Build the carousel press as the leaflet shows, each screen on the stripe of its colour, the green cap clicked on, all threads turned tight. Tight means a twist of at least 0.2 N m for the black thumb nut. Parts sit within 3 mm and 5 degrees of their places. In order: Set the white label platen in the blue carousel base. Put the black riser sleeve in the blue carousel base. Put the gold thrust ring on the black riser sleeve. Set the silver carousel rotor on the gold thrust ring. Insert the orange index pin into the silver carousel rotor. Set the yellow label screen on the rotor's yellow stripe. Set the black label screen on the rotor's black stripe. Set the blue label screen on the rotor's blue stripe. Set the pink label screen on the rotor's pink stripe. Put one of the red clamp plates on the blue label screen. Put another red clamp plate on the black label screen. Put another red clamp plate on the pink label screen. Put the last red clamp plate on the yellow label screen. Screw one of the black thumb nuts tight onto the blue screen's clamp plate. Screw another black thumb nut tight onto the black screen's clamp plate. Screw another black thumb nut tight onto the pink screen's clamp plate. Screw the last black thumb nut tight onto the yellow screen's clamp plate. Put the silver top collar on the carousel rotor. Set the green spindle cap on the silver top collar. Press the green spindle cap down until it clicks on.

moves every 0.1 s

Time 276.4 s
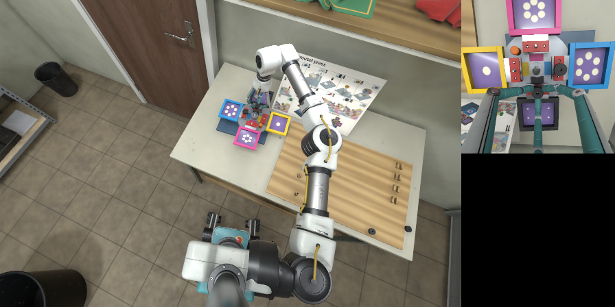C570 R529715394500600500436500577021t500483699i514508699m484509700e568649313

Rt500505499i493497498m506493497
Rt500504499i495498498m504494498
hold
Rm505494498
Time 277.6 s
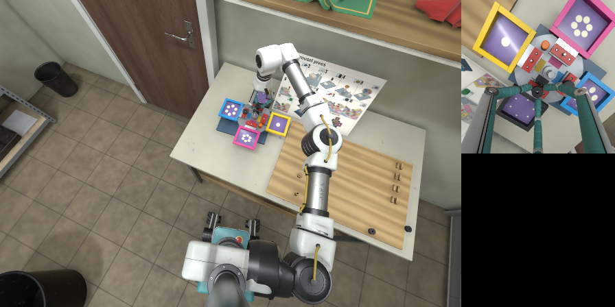C570 R529714394500600500401500516031t500478700i518510699m480511700e568649314

R498499499500426500500i502501500
R499499499500426500500
R499499499500426500500t500499500
R499498499500426500500
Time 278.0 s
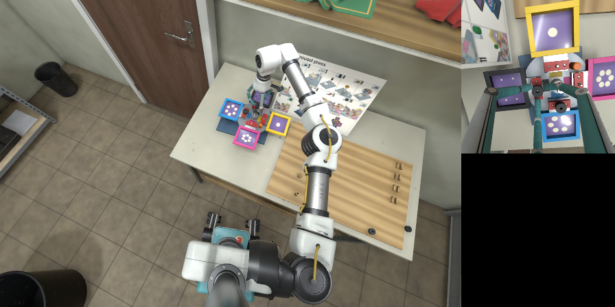C570 R529714394500600500422500437033t500477700i520511700m480511700e567648314

R499498499500426500500
R499498499500426500500
R499499498500426501500
R499499498500426501500
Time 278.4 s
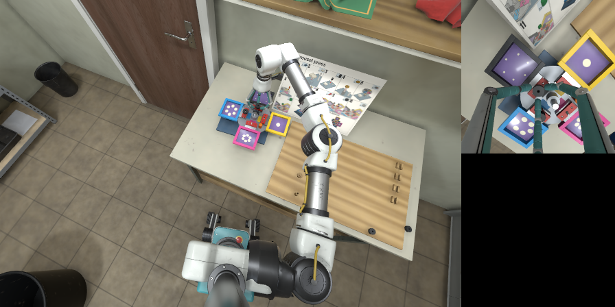C570 R529714394500600500485500401033t500477700i520511700m480511700e567648314

R499499498500426500500
R499499499500426500500
R499498499500426500500
R499498499500426500500
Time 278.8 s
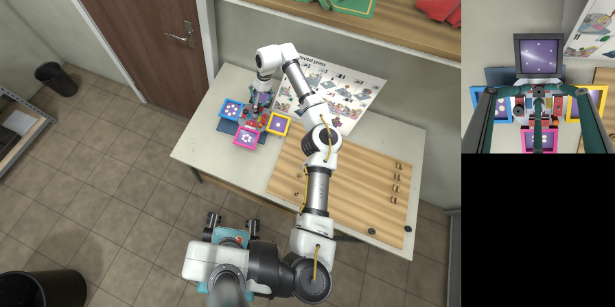C570 R529714394500600499571500430033t500477700i520511700m480511700e567648314

R499498499500426500500
R499499499501426500500
R499499499500426501500
R499499498500426501500
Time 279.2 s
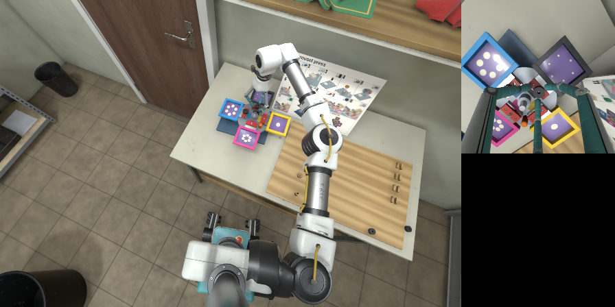C570 R529714394500600500600500507033t500477700i520511700m480511700e568648314

R499499498500426500500
R498499498500426500500
R499499499500426500500
R499498499500426500500
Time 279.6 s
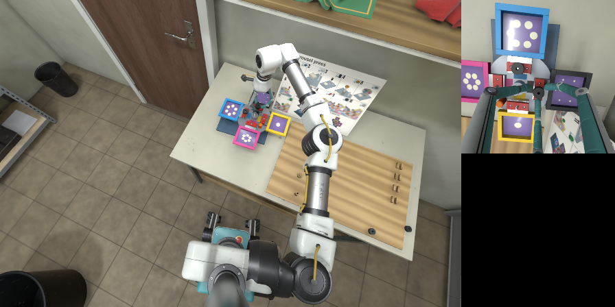C570 R529714394500600500562500579033t500477700i520511700m480511700e568648314

R499499499500427500500
R499500499500427500500
R499501499500439500500
R499501499500461500500
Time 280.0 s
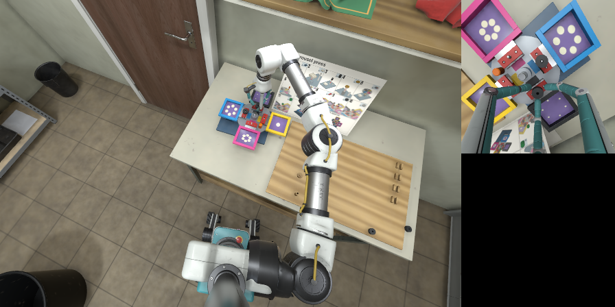C570 R529714394500600500489500599033t500477700i520511700m480511700e567648314

hold
R499499498500494500500
R499499498
hold
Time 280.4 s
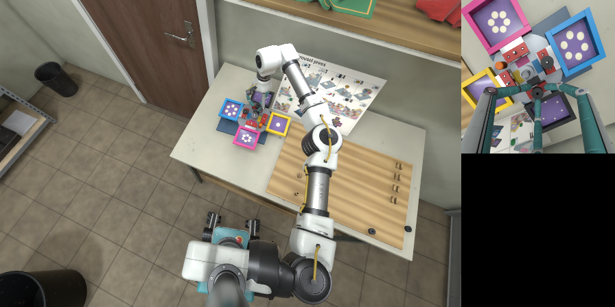C570 R529715394500600500480500598033t500477700i520511700m480511700e568648314

Rt500503500i497499500m504499500
R499499499500501500500t500505500i495498500m506497500
R499499499500502500500t500505500i496498500
R499499499500504500500t500502499i497498499m505497498
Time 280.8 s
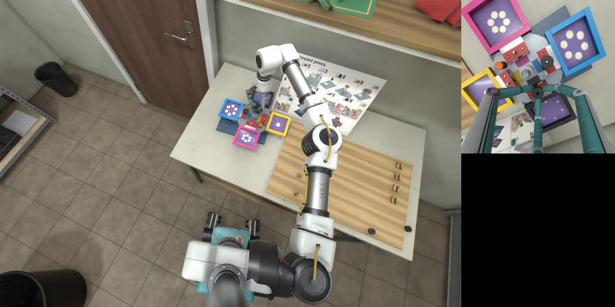C570 R529715394500600500481500598025t500481700i515509700m483510700e567648314

R498499498500509500500t500506498i493495497m510494496
R498499498500527500500t500504498i495497498m507496497
R498498498500548500500t500504498m508495497
R499498498500564499500t500506498i493497497m509493496
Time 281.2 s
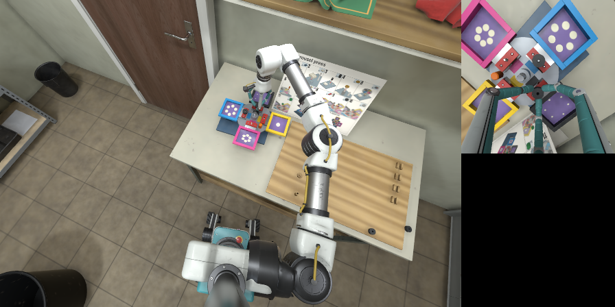C570 R529715394500600500506501600022t500483698i514507699m485511700e568648313

R499498499500571499500t500507498i489496496m512489495
R499498499500573499500t500510497i485494494m515486493
R499498498501574500500t500512496i482493493m518485492
R499498498501575500500t500514495i480492492m520483490
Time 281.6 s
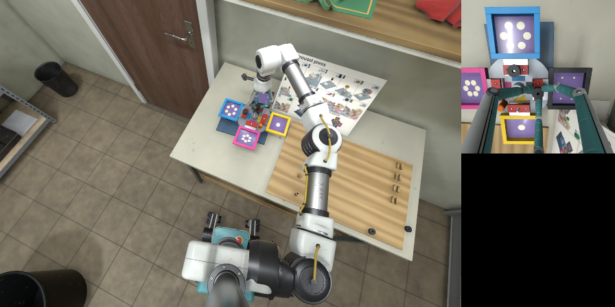C570 R529715394500600500583500556020t500484698i514507698m485510699e567648313

R499498498500575500500
R498498498500575500500i479493492
R498498498500574500500i478493492m520482490
R498498498500574500500
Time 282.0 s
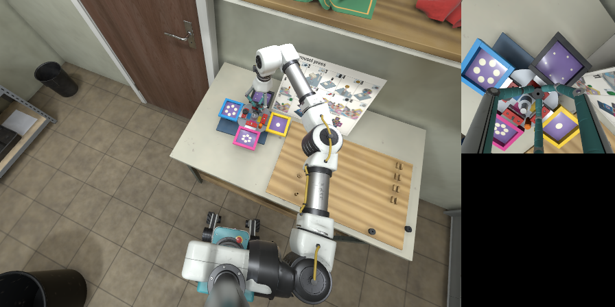C570 R529715394500600500599500485020t500484697i514507698m486510699e568648313

R498498498500574500500
R497498498500574500500
R497498498500574500500i477494492m521481490
R497498498500574500500
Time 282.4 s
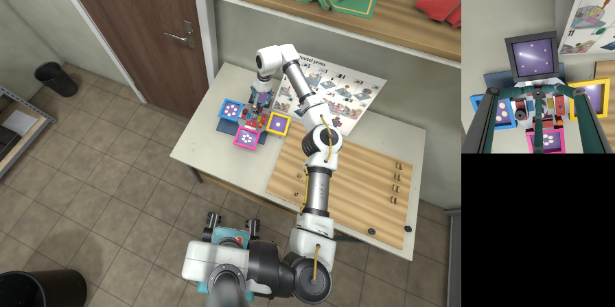C570 R529715394500600500546500411020t500484698i513507698m485510699e568649313

R497498498500574500500
R497498498500574500500
R497498498500574500500
R497497498500575500500
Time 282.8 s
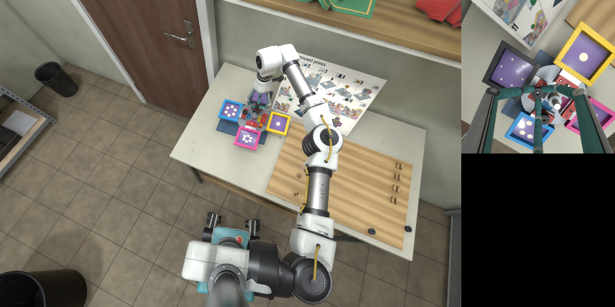C570 R529715394500600500474500403020t500484698i513507698m485509699e568649313

R497497499500575500500
R498497499500574500500
R498497499500574500500
R498497499500574500500i478495492m521482490
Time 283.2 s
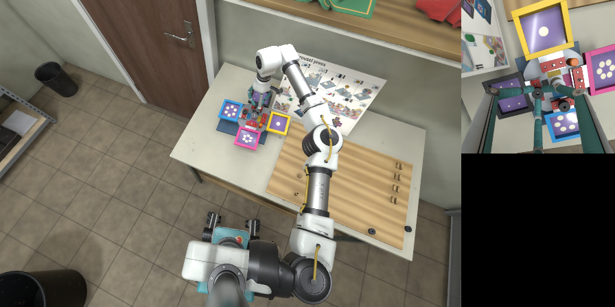C570 R529715394500600500411500455020t500484698i513507698m485509699e568649313

R498497500500574500500
R498497500500574500500
R499497500500575499500e495505501
R499497500500575499500
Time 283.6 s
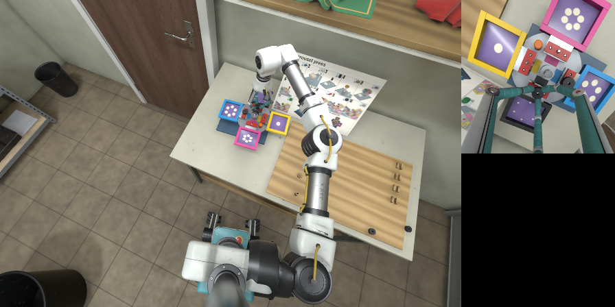C570 R528715394500600500407500537020t500484698i512508698m484509699e568649314

R500497500500571500500
R500497500500551500500
hold
hold
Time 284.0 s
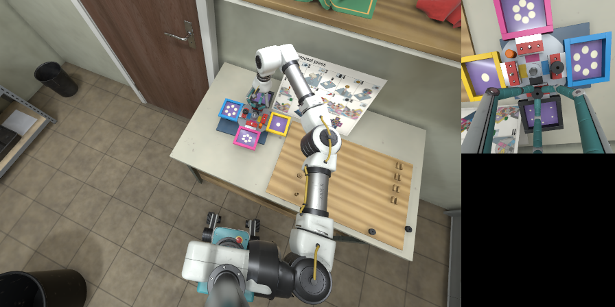C570 R529715394500600499448500586020t500483698i512508698m484508699e567650313

R500497499501503500500
hold
Rm523484490
hold
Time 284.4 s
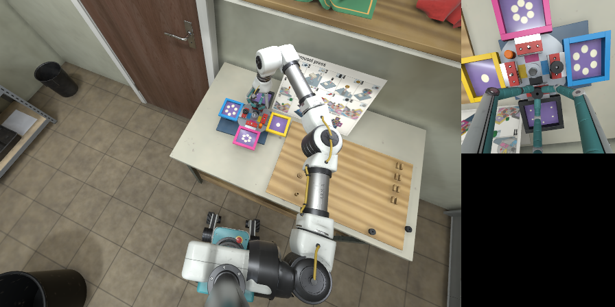C570 R529715394500600500450500586020t500483698i511508698m483508699e568650313

hold
R499496499500497500500t500507498i490497496m512492495
R499495499500494500500t500501500i500500501m501500500
R499494499500488500500t500499500i501501500m499500500
R500495499500480499500t500499500i501501500m499500500
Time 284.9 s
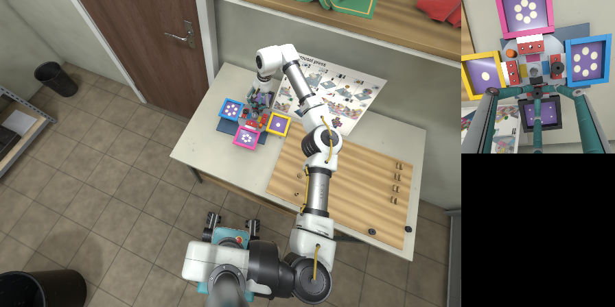C570 R529714394499600500445500584023t500482698i513508699m482509700e568650313

R500497499500462499500t500499499i501501499m499501499
R500499499500444500500t500498500i502501500m498501500
R499500498500430500500t500498500
R500499498500424500500t500499500i501500500
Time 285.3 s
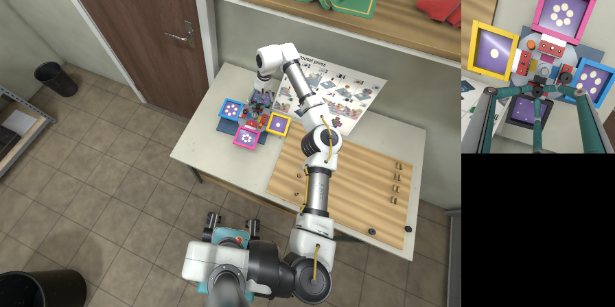C570 R529714394500600500410500544028t500479698i515510698m480509699e568649313

R499499498500422500500t500501500
R499499499500422500500t500500501i503501500m499501500
R498499499500422500500t500498501i504502501m499502500
R499499499500422500500i504502501
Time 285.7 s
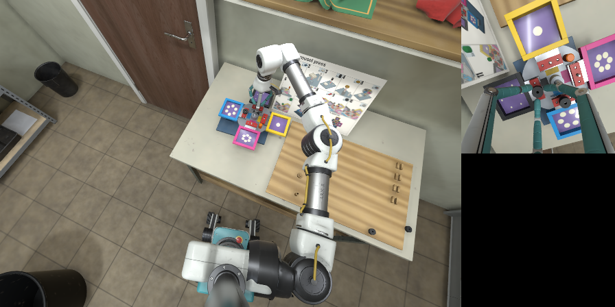C570 R529714394500600500409500458031t500479699i518511699m479510700e568649313

R499498498500422500500t500498501
R499498498500422500500m500501500
R499498499500421500500t500499500i501500500
R499499499500421500500
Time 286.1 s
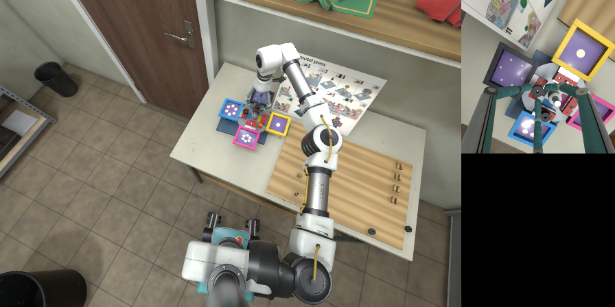C570 R529714394500600499475499403034t500477700i520512699m479512700e568649313

R499499499500421501500
R499499499500422501500
R499499499500422501500
R499499499501422500500
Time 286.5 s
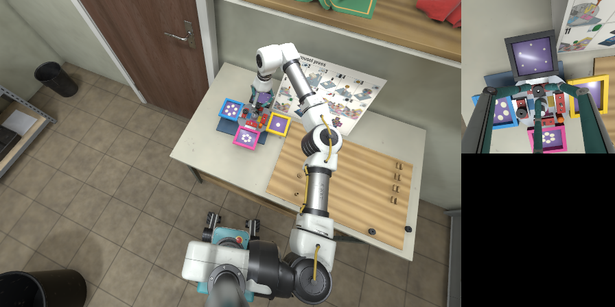C570 R529714394500600499560500420035t500476699i520512699m479512700e567649313

R499499498501422500500
R499498498501422500500
R499498498500421500500
R499498499500421500500
